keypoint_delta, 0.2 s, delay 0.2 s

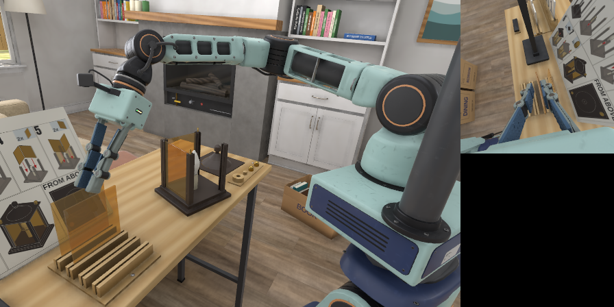R -246 282 484, -27 83 -49, -88 -1 48, 20. Base. Camera 1277, 3 39 92, 100 -8 0

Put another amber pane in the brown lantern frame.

R501505500498499501498499502 B500500500
